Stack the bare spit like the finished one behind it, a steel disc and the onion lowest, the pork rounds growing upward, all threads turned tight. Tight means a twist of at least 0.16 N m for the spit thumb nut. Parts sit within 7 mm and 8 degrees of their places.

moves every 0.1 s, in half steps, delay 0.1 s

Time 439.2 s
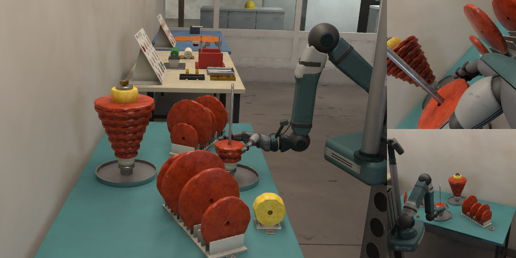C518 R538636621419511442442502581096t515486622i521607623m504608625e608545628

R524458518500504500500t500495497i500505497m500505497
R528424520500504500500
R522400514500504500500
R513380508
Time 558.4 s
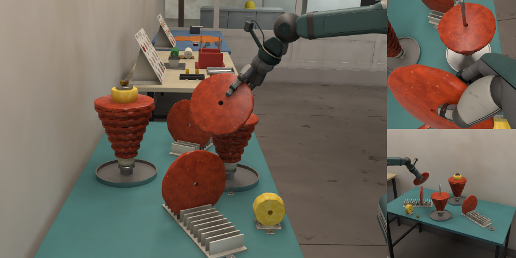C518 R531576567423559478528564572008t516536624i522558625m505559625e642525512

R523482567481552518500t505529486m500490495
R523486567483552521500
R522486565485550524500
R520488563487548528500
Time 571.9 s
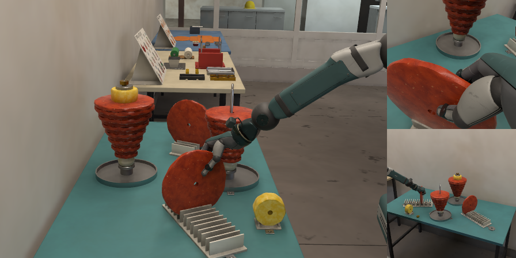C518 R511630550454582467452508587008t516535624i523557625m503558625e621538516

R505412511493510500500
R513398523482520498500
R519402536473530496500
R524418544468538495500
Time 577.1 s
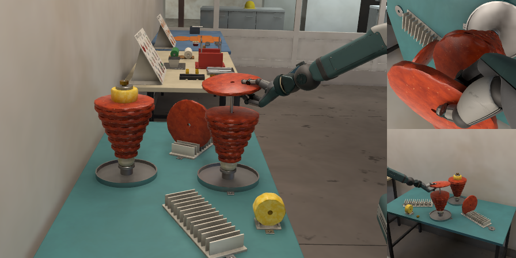C518 R545583614422480559492597523008t516535624i521558625m504558625e644526520

R500526500
R500534500495500496500
R500530500491500489500
R501524497489500488500t505530486i498480491
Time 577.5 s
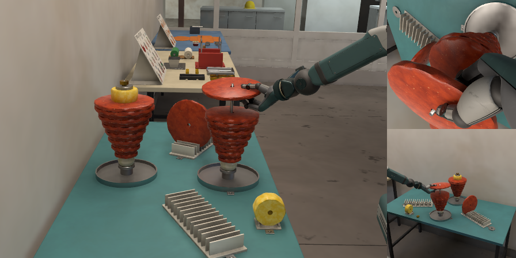C518 R545588614422483560494598521008t516535624i521558625m504558625e642528522

R500518500491500489500t503523491i498485494m501492497
R500510500494500494500t501508497i500495498m500497499
Rt500499500i503500500m500502500
Rt499497500i502502500m500505500
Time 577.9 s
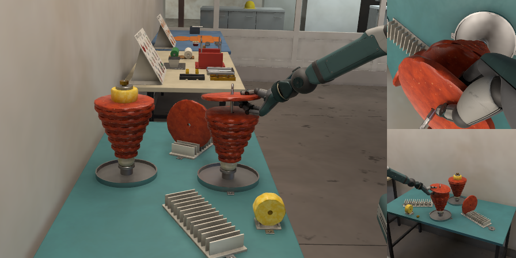C518 R545592614421492560501599515009t517535624i518559625m505557625e642528522

Rt500496500i501503500m500505500
R499498498
Ri501500500
Ri501498499
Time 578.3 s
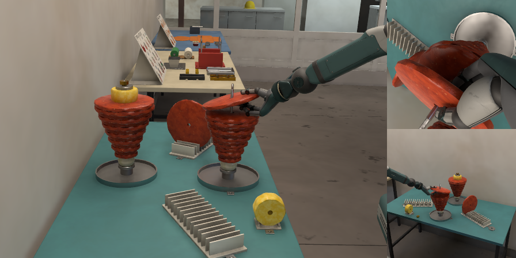C518 R545592614421492560501599515020t516530624i521565626m504565625e642528522

Rt500499500i501497499
Rm500498499
Ri501495499
Rt499502499i499497499
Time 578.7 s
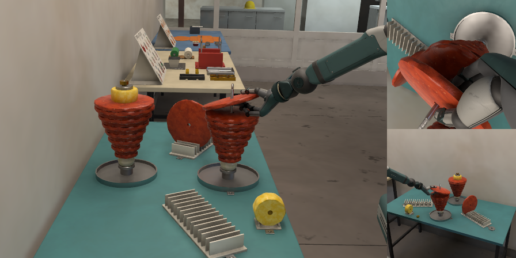C518 R545592614421492560501599515021t516529624i522566626m504565625e642528522

Rt499507499i499495499
R503496501500500500500t500510498i499493498m500497499
R512498492498500497500t500507498
R524498482496500493500t500502499i500494498m500497499
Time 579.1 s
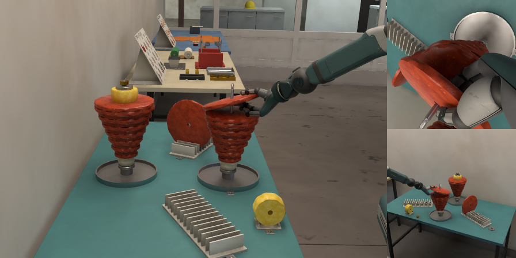C518 R545592614421492560501599514015t516535623i521566625m504565625e642528522

R534500475493500493500t500498501i500499500m500499500
R538506475492502491500t500497501i500501500
R533514478492500491500m500501500
R531518477493500493500t500499500
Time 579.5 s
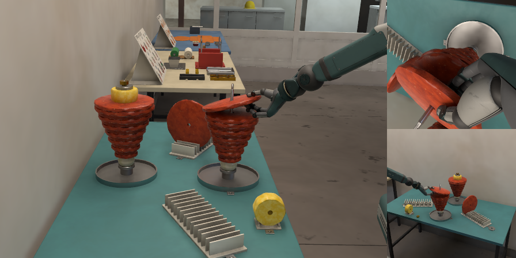C518 R550593609421499561506599510016t516534623i521566625m504565625e646525519

R531520477493500493500
R531516477493500493500
R532514476493500493500
R534508472494500492500t500497500i499500500m500501500
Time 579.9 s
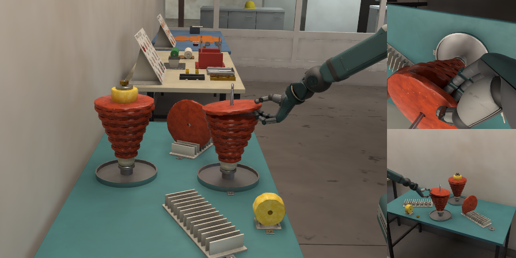C518 R557598604421507561512599505019t516533623i522568625m504566625e650523515

R531486467502492489500
R522470464510484486500t500496500i500501500
R504472466518472481500t500496501
R489484469527464475500
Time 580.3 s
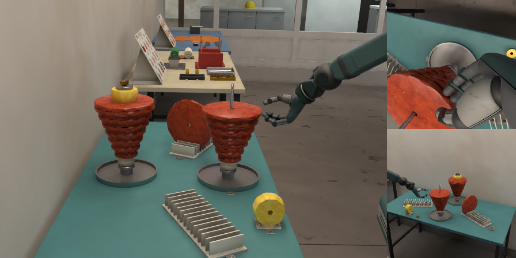C518 R562595597417511555519598509023t516530623i521567625m504567625e656520509

R480490473530458473500t500497501
R478490471531458475500
R477488469531458475500
R476490471531458475500
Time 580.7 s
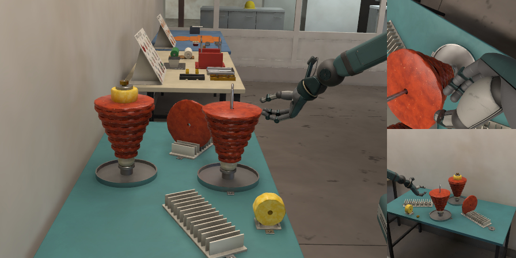C518 R558593591407518533531588536026t515527624i521568625m504567625e657520508

R477490472531458475500
R476490471531458475500
R475488469531458475500
R473488470531458477500
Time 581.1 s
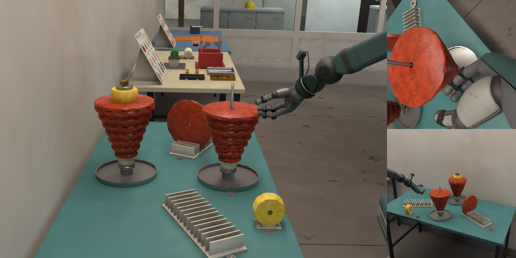C518 R554591585405529513531574560026t515527624i521568625m504567625e657520507

R476488471531458477500
R475490469532458476500
R475488469532458476500
R473488470532458476500
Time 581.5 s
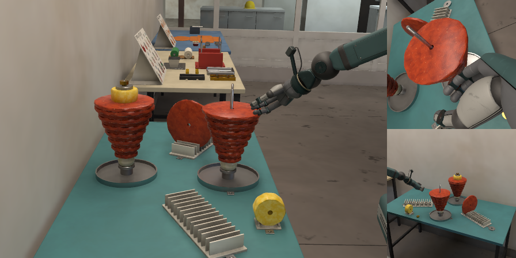C518 R549590578411545494521553582026t515527624i521568625m504567625e657520506

R473488470531458477500
R475488469530460480500
R484494479520474487500
hold
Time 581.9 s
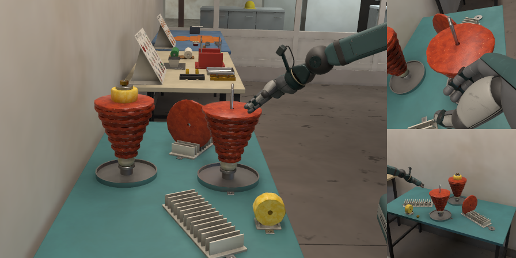C518 R544588572423561481501531595026t515527624i521568625m504567625e655520506

hold
hold
hold
R488494486512484492500m500501500
R478490474525466483500
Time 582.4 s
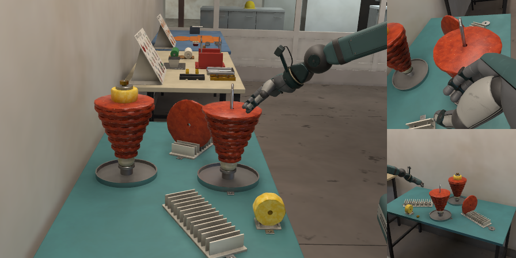C518 R544588571426564479497528596026t515527624i521568625m504567625e655520506

R473488467533458481500
R475490469533456481500
R473488467534456480500
R472490466533456481500
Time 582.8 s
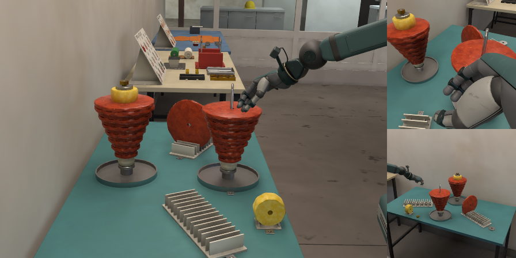C518 R540586565440577476474510596026t515526624i521568625m504568625e653521506

R471490464534456482500
R472490466534456482500
R474490464532456483500
R474490464532458483500
